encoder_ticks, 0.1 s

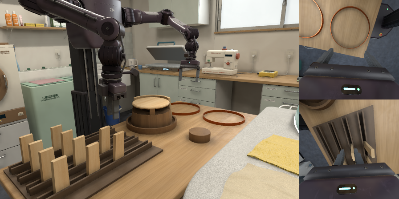R joints 91 52 -115 79 -70 10 -136, 495 -356 162, -11 4 -99, 95 -28 -12, 30. L joints 101 68 -126 96 -58 12 -150, 450 356 171, 0 -21 -98, -100 -4 0, 100. Torso joints 863. Base. Camera 1020 -853 401, -57 78 -26, 81 58 -3
3084,2636,736,2941,1247,2163,495,30,3196,2822,616,3138,1389,2186,340,100,863,0,0,2048

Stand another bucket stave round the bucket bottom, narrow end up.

3095,2644,704,2900,1252,2174,347,30,3195,2822,616,3138,1389,2186,340,100,863,0,0,2048
